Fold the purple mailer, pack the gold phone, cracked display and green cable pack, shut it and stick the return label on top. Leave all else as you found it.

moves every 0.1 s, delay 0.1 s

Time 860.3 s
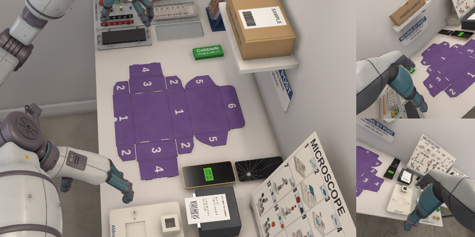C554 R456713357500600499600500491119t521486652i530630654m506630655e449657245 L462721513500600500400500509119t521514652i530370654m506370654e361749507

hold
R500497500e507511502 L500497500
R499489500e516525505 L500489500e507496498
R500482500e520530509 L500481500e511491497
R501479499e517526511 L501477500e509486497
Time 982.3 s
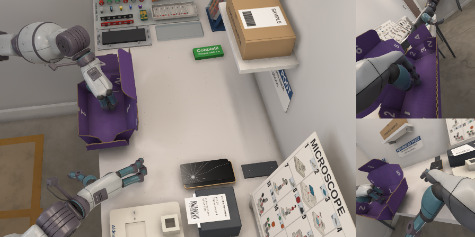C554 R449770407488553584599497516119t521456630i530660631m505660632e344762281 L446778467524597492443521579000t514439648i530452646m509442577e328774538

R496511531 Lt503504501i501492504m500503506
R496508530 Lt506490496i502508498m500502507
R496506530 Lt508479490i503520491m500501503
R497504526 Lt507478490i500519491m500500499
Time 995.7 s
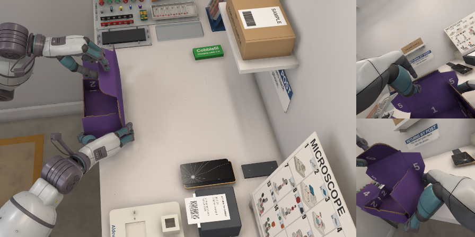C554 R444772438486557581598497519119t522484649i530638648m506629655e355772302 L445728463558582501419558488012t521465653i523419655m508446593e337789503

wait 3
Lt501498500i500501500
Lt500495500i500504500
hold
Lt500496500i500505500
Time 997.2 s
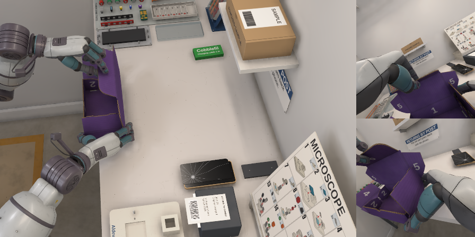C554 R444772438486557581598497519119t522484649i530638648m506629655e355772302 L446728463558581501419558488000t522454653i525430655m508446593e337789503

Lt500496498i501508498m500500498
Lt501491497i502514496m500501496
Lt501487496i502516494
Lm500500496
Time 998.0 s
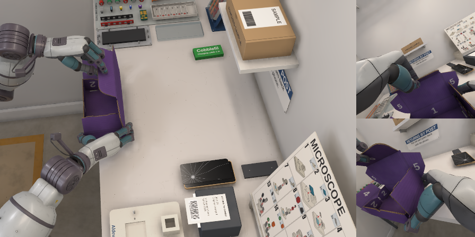C554 R444772438486557581598497519119t522484649i530638648m506629655e355772302 L446728463558581501420558488000t522452653i525432655m508446586e337789503

L528506504501500495500
L534511505501500494500m500500496
L535515505501500494500
L533520505501500493500
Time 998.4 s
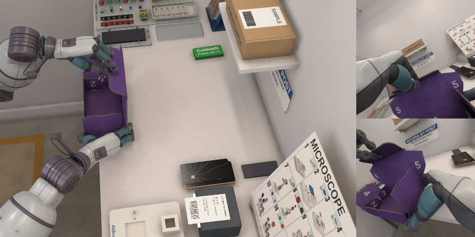C554 R444772438486557581598498518119t522484649i530638648m506629655e355772302 L455729464563577501423563488000t522451653i525432655m509446582e337789503

L531524504501500493500m500499498e489507501
L528529504501500493500e487509500
L524529503501500494500e487510497
L515522502e491508497
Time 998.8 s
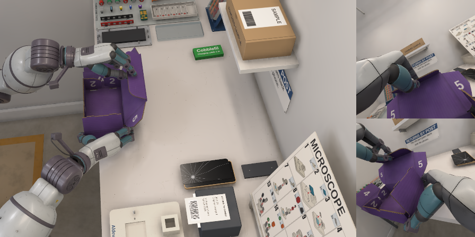C554 R444772438486557581598498519119t522483649i529638648m506629655e355772302 L468737466571571502430570489000t521451652i524432655m509445579e334791502

Le496503499
hold
hold
hold
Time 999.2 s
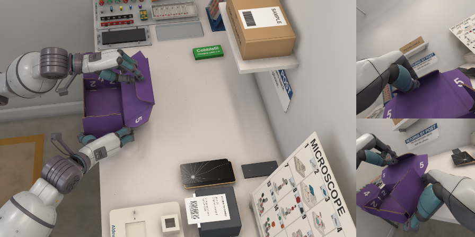C554 R444772438486557581598498519119t522484649i529638648m507629655e355772302 L471742467573569503432572489000t521450652i524431655m509445579e332793501

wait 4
Ri502497502m499486501 L495491499499500507500t500495498i501508497
L490480498498501514500t500501500i500501500
L486475497498501517500i500499500
L483477497498500517500
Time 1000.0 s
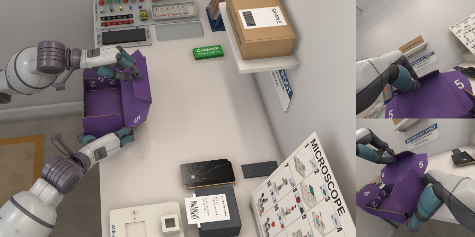C554 R444772438486557581598498518119t522484649i530639648m507629655e355772302 L469738466566575501426566488000t521451653i524431655m509445579e336789502

Rt496505500i501496501m499487501 L482477497498500517500t500501500
Rt496504500 L482478497498500516500i500499500
Ri500497501m499488501 L481478497498500513500t500505500i499495499m500500501
Rt497506501i500497501m499486501 L480477496498500510500t501510500i499490499m500503504e520474511
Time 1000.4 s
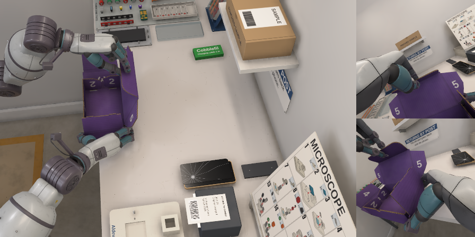C554 R444772438486557581598497518119t521483648i530637648m507629655e355772302 L461729465547588499413546486000t521453653i524429655m509445579e349779501

Rt498510502i500495502m499484501 L475472496499500506500t501513500i499489499m500501509e517471521
L471471500500502504500t500513500i499489500m500501507e511477518
L469485516500511502500t500512500i499490500
L470503534500521501500m500500503
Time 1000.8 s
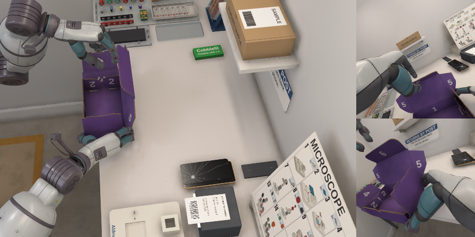C554 R444772438486557581598497518119t521484649i530637648m506629655e355772302 L450718464538592497408538487013t522465653i523418654m509447586e355769507

L470514546500525499500m500500503
Rt498507501i500496502m499485501 L471515547500526498500
L471515545500526497500m500500503
L471515545500527496500e456514532
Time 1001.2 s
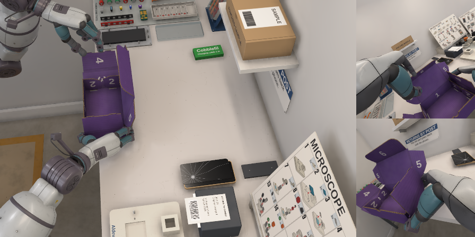C554 R444772439486557581598497518119t521485649i530638648m506629655e355772302 L436721479536592485409538517024t522473653i522411654m509447589e340775523

L474517547499527495500m500499502e460513525
Rt498505501i500496502m499486501 L479519549498527494500m500499502e465510519
L487522551497528492500e473508513
L494525551496528489500e483505507
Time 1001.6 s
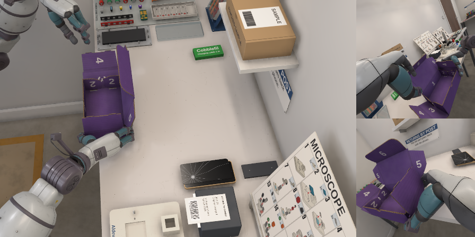C554 R444772438486557581598497519119t522485649i530639648m506629655e355772302 L425727498535589471426545550024t522473653i522411654m509446592e323781534

Rt498505501 L499528551496527488500e494501504
Rt498504500i500496501m500487501 L503529548496527487500e503496502
L508533536495526486500e512494497
L513537522494524485500e516494493
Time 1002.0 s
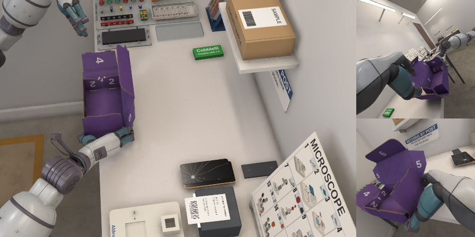C554 R444772438486557581598497518119t522484649i530639648m506629655e355772302 L423737518534580451461559570025t522473653i522411654m509446593e319781536

Rt498506501i500496501m499486501 L516540507494521485500e512494498
Rt499510502i500494502m499484501 L516537498495517487500e507492505
L510524497497510492500e503494506
Rt498511502i499494502m499483501
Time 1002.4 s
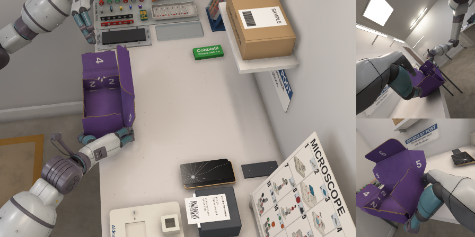C554 R444772438486557581598497518119t522484648i530637648m507629655e355772302 L428752522533567433498571571025t522473653i522411654m509446593e324779535

hold
Rt497509502i500495503
hold
Rt497508501i500495502m499485501
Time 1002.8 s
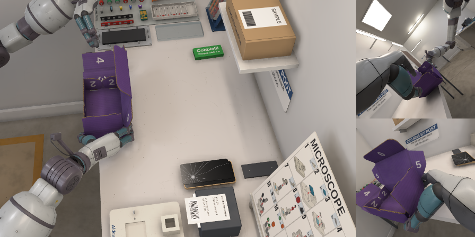C554 R444772438486557581598497519119t522485649i530637648m507629655e355772302 L429753521533566432502571570025t522473653i522411654m509446593e325778536

Rt498507501m499486501 Le492494513
Rt498506501i500495502m499488501 Le485488525
Rt498504501i500497502 Le482484530
L500501500500500500500e483483529
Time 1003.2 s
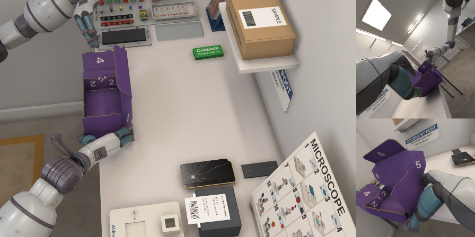C554 R444772438486557581598497519119t522485649i530638648m506629655e355772302 L429754521532566432502571570025t522473653i522411654m509446593e321776541

Le484481527
Rt498504500 Le486480526
Rt498503500i499496501m499489501 Le487479524
Rt498502500m499490501 L500500500e488478523
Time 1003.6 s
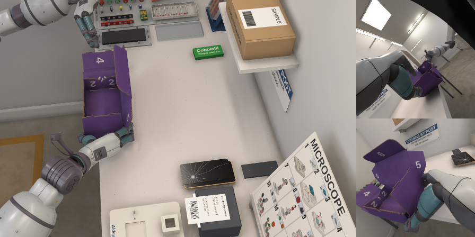C554 R444772438486557581598497519119t522484649i530640648m506628655e355772302 L429754521532566433502571571025t522473653i522411654m509446593e315768552

Le489477522
Rt498505501i500496502m500488501 Le491476521
Rt498507501i500495502m500487501 L500500500e494481515
Le497491507
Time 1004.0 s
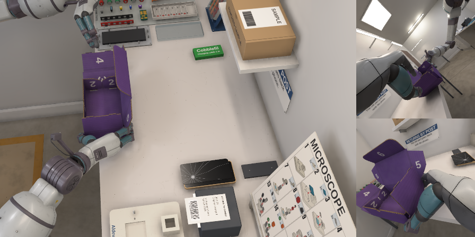C554 R444772438486557581598497518119t522483648i530638648m506628655e355772302 L429754521533566433501571570025t522473653i522411654m509446593e310758562

hold
Rm499487501 L500501500
hold
Rt498508502 L500501500500501500500
L500510501
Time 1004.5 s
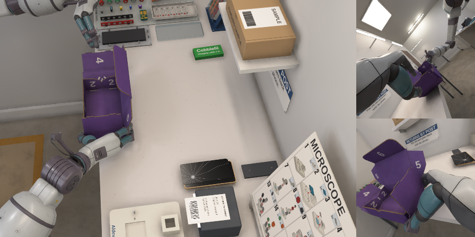C554 R444772438487557581598497518119t522484648i530637648m507628655e355772302 L429754521533566433501571570025t522473653i522411654m509446593e309756564

L501530503500499500500
L503537496e497513494
Rt498506501i500496502 L505523479500500500500e501510493
L507506464e506508492
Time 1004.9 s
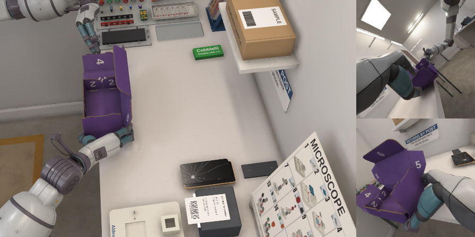C554 R444772438486557581598497519119t521484649i530638648m507629655e355772302 L429763522533566433501571570025t522473653i522411654m509446593e309759562

Rt499504501i500496502m499488501 L508498458501501500500e508507492
L508497459501501500500e509506492
Rt499504500i499496501 L508497460i499501501e510506491
Rt499503500m499489501 L508497463500501500500e511505490
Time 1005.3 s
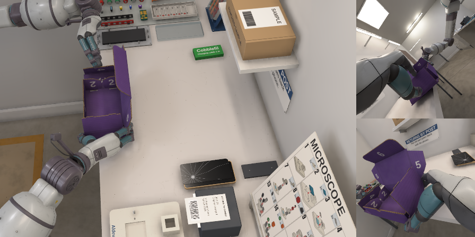C554 R444772438487557581598497518119t521484649i530639648m506629655e355772302 L432764505532567433502571571025t522473653i522410654m509446593e312762558

Rt501503500i500497501 L508500466500503500500t500499500e514505489
Rt501505501i501496502m500487501 L508504471t501496500
Rt502513503i501489504m501490500 L506508479t502493500i500500499
Rt502514504i501487505 Lt503493501
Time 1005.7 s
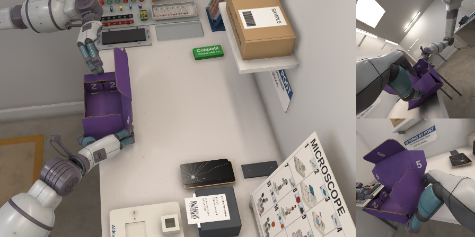C554 R445772436488557582599497517119t520484648i528639647m505629655e354772301 L434760495531569434503568573029t519477652i522411655m509446593e316762556

Ri501488504
Rt501511503i501490504 L503513495497501501500t506508504
Rt500509502i502493503 Lt506516505
Rt500506501i502495502m501491501 Lt507520505
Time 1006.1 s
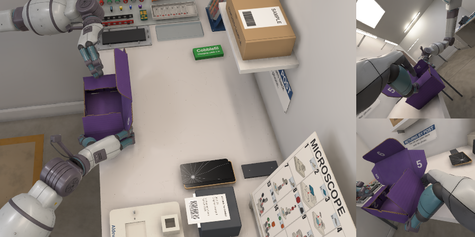C554 R445772437487557582599498517119t521485649i528636648m505630654e354772301 L435760492531568434504569572008t518457650i522411654m509446593e317762555

Rt500504500i502495502 Lt507524505
Rm500489502 Lt508527504
Rt499505501i502493503 Lt509529504
Rt499510502i501490504m500487502 Lt510532504
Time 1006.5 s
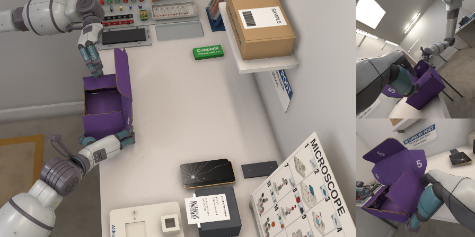C554 R445772437487557581599498517119t521485649i528637648m505630653e354772302 L435760492531568433504569572010t519458651i522411654m509446593e317763555

Rt499513503i501489504 Lt510533504
Rt499511502i502491503 Lt511535503
Rt499507501i502493503m501489502 Lt511537503
Rm501488502 Lt512538503
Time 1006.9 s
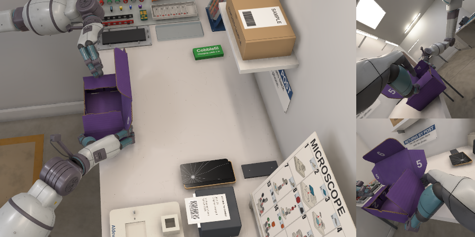C554 R445772437487557581599498517119t521486650i528637648m505630654e354772302 L435759492531567433505570572013t519462651i522411654m509446593e317763555

Lt512538502
Rt498506501 Lt512537501
Lt512536500
Lt512531500
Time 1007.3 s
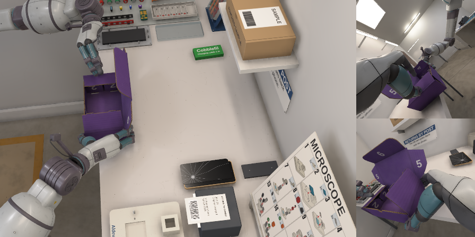C554 R444772437487557581599498517119t521486650i528638648m506631654e354772302 L435758493531568434504569572025t521474653i522411654m509446593e317762556

Rt498505501i502493503 Lt510512500
Rt499504501m500488502 Lt506492502
Rt498504500i501494502 Lt500484502
Rt498504500i501495502m499489502 Lt497479502
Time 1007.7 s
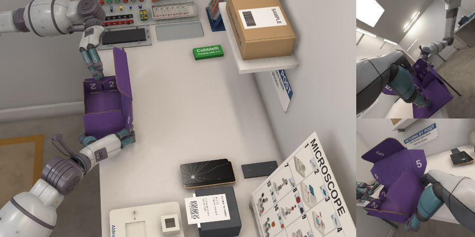C554 R445772438486557581598498518119t521485650i529637648m506630654e355772302 L436763492530569434503569573058t532506653i522411654m509446593e317763555

Rt498502499i501497501m499491501 Lt495477501
Lt495479499
Rt499504501i501497501m499491501 Lt497482498
Rt499506502i501497501 Lt496486498
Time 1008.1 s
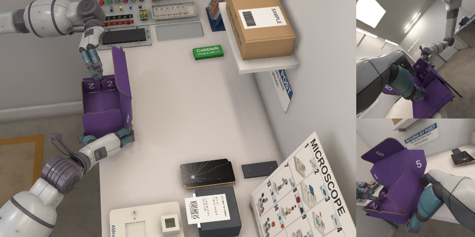C554 R444772438486557581598498518119t521484648i529636649m506629654e355772302 L435763491530568433504570572033t527481655i522411654m509446593e317764554

Rt499509502i501496501m499490501 Lt496491499
Rt499509502i501496502 Lt496495499
Rt499507501
Rt499506501i501496502 Lt498501500
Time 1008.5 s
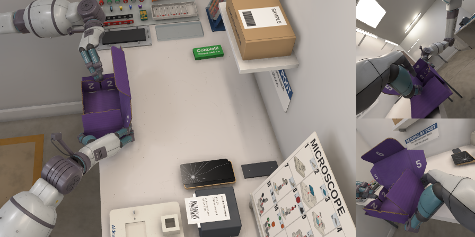C554 R444772438486557581598498519119t521485649i529636648m506629654e355772302 L435763491530567432504570571019t523467653i522411654m509446593e317764554

Rt499505501i501496501m499490501 Lt498503500
Rt499504500 Lt498504501
Rt499502501i501498501m499494501 L500498501t499505501
Rt500501500i500501500m500499500 L500493504t499505501
Rt500501500m500501500 L500487507t500505500
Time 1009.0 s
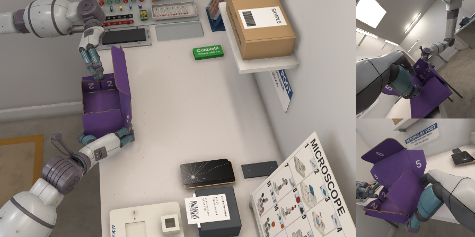C554 R444772438486557581598498519119t521484649i529636648m506629654e355772302 L435763491530567432504570571020t520469653i522411654m509446593e317764554

Rt500501500i500501499 L500484510t500504500
Rt500500499i500501499m500501500 L499484513
Rt500499499i500501499 L497484517
Rt499496498i500504497m500503498 L495486523t501501500e495490510
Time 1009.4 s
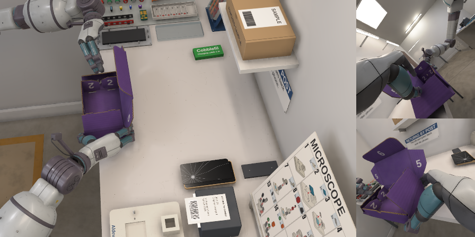C554 R444772438486557581598498519119t521483648i529638647m507632654e355772302 L435757495530567432504570571025t520473653i522411654m509446593e317761556

Ri501504497 L494491530499499500500t501499500e491490511
Rm499503498 L492496535499498500500e487493511
Rt499499499i501500500 L492499537499497500500e486494510
Rt498500500m499500500 L493500531e489495508
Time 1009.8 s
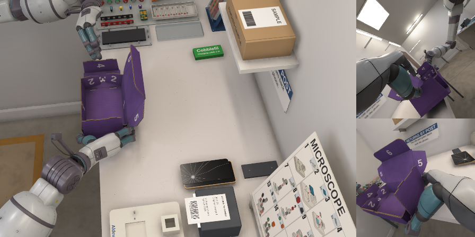C554 R444772438486557581598498519119t520479646i529642644m507635652e355772302 L433752508531567432503571571025t521473653i522411654m509446593e314757560

Rt500501500i500498501m500499500 L496500517500499500500
Ri499498502
Rt502502501
hold
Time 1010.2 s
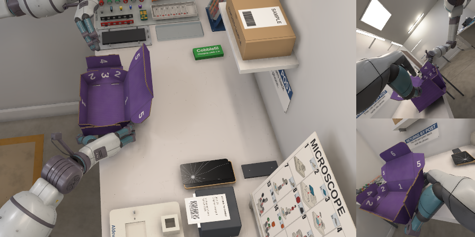C554 R444772438486557581598498519119t520479646i529641645m506635652e355772302 L431752516533566432501571570024t521473653i522411654m509446593e311756563

hold
Rt501501501 L500500501
R499499500 L500500500
Ri501500500
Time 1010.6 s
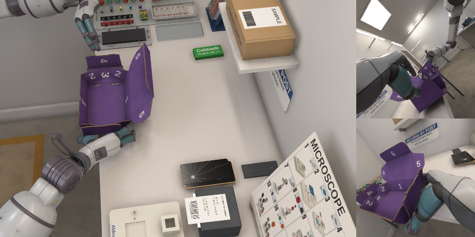C554 R444772439486557581598498519119t521480647i529640646m506635652e355772302 L431752516533566433501571570024t521473653i522411654m509446593e311756563

R499499500t500501500
L499500500
hold
Rt499502500i500498500m500498501 L500499500i500499500
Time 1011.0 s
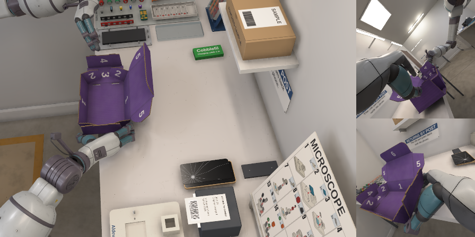C554 R444772439486557581598498519119t522481647i529640646m506635652e355772302 L431752516532566433501571570024t521473653i522411654m509446593e311756563

Rt501497498i500503498m500503499 L500492497506496502500t500497500i500503500
Rt506489494i500509494m500511494 L500480492516491504500t500496500i500504500
Rt502483490i500515489m500515490 L500476481522486506500t500496500
Rt498485491i500514489m500517487 L501484468523483506500t500496500i500504500
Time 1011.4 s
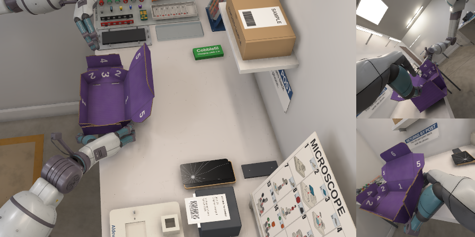C554 R444772439486557581598498519119t523478646i529643644m506637651e355772302 L431749515534574442495563577021t521471653i522413655m509446593e309752566

Rt496486490i500512490m500509491 L502498457520482505500t500497500i500504500e494472515
Rt499486489m500510490 L503507451516481503500t500497500i500504500e500479509
Rm500508492 L504515450512482502500t500497500i500504500e507489502
Rt500496496m500507494 L506522453510486501500t500497500i500504500
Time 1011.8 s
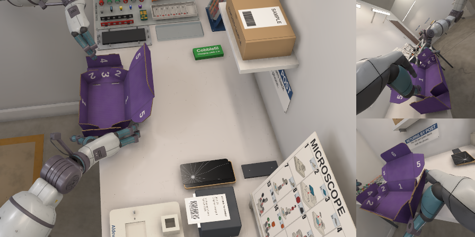C554 R444772438486557581598498519119t521459634i530659632m506653637e355772302 L432747500537590476469536588015t521467653i523417655m509446593e307740572

R499499500500501500500i500500499 L511531462506490503500t500497500i500504500
R499499500501502500500 L518538473502493505500t500497500i500504500
R499499500501502500500 L521540482500495507500t500496500i501504500
R498499500501502500500 L519537488499496507500t500496500i501505500
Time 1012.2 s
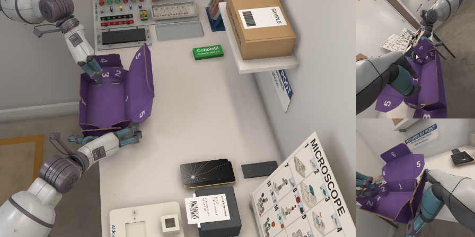C554 R443772438487557581598498517119t521456630i530660631m506660632e354773302 L437760484534594491453525585010t521464653i523422655m509446593e316742568

R498498499501502499500 L513531493499497505500t500496500i501505500
R497498499502502499500 L507524498499499503500t500496500i500504500
R497498499502502500500 L503520500500500503500t500496500i500504500
R498499500501502500500 L502519500500500503500t500496500i500504500e502503497
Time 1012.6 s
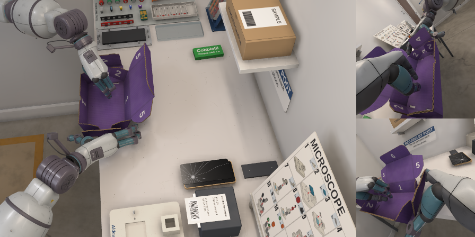C554 R443771438490555583599497514119t521456630i530660630m506660632e352775302 L442774481526596491448522582002t522459653i524427655m509446593e321748562

R499499500501502500500 L502514500t500497500i501505500
R499500500502502500500 L502514500t500498501i500505500
R500501500 Lt501498501i501504500
hold
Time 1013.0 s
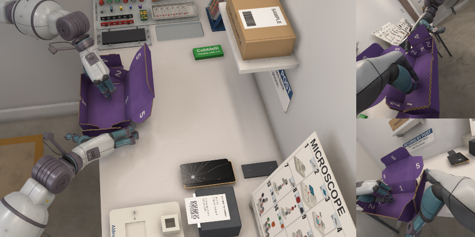C554 R442770438493553584599496511119t521456630i530660630m506660632e350776302 L442776482524597491447521582000t521453652i525432655m509446593e322748561

Lt501498501i500502500
Lt501498501
Lt502499499i501506498
Lt503489496i503517494m500500497
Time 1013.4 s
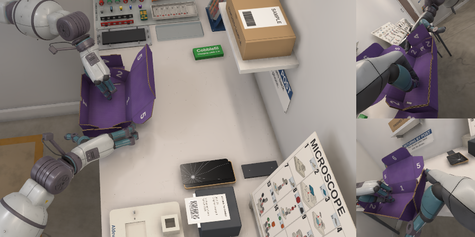C554 R441770438493553585599496511119t521456630i530660630m506660632e350777302 L442776482524597491447521582000t520449653i525432656m509446593e322748561

R503502500 Lt504478491i505527489m500501496
R504503500 L502512498t505471488i506532485
Lm500500496
R502502501 Lt506476488i507531485m500500496
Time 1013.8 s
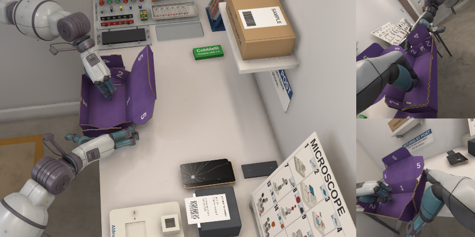C554 R442770438493553585599496511119t521456630i530660630m506660632e350777302 L443777481524597491447521582000t518446651i525434655m509447589e322748561

Lt505483492i505524489m500500496
Lt504491495i504517493m500500496
Lt504498498i503509497m500500496
R501507504500501500500 L501510500t505487494i504521491m500500496
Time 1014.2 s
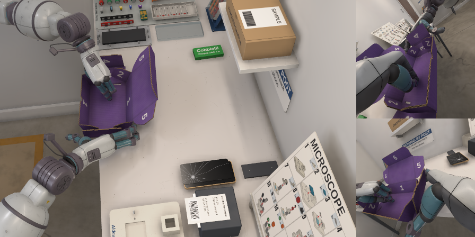C554 R442770438493553585599496511119t521456630i530660630m506660632e350777302 L443777481524597491447521582000t517445650i525434655m509446585e322749561

R500515509500502500500 L499512500t506476489i505530485m500500496
R500516513e498510511 Lm500499497
R501510515e501506511 L501512501t507475490
R501505515e503505512 Li506530486m500498499
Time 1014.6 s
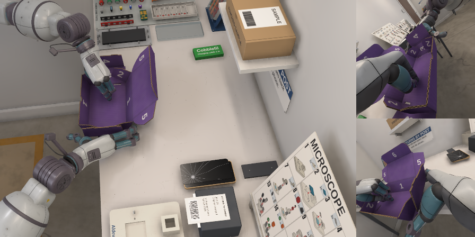C554 R442775441494553585600496509119t521456630i530660630m506660632e349780305 L443777481525596490447522582000t517446650i525436655m509446580e322749561

R500503514e503506512
R500502510i501500501e502504508 Lt508476490
Re502501504
R501502503 Lt508475490i506531485
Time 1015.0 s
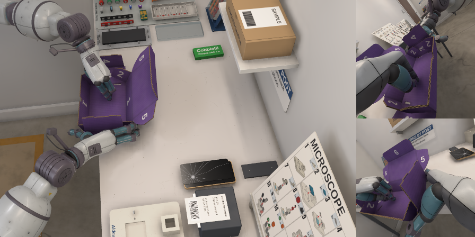C554 R442775446495553585600496509119t521455630i529661629m506660632e350782310 L443777481525596490447522582000t516445650i525436655m509444579e322749561

R501502502i501498502
Ri501497502
R502501501m500496504
Ri500498501m500493507
